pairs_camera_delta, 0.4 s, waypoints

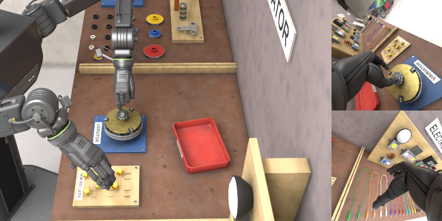R -167 140 1132, -2 71 70, 92 28 -27, 81, tips 13 -10 103, 18 89 104, 3 90 105, -11 90 102, -24 88 86. L -143 -24 1578, -1 71 70, -2 -70 71, 16, tips 13 -20 104, 13 -59 105, 5 -37 62, -9 -34 55, -18 -33 50. Base. Camera 1235, 1 -71 -70

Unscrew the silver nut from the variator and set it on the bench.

R: position x=+0 y=-2 z=+0 | L: position x=+3 y=+23 z=+25 rotation rx=-0.3 ry=+0.0 rz=+0.6 grip=+1 thumb thumb_x=+0 thumb_y=+0 thumb_z=+0 index index_x=+0 index_y=+0 index_z=+0 middle middle_x=+0 middle_y=+0 middle_z=+0 ring ring_x=+0 ring_y=+0 ring_z=+0 little little_x=+0 little_y=+0 little_z=+0 | base forward=+0 left=+0 turn_left=+0.0
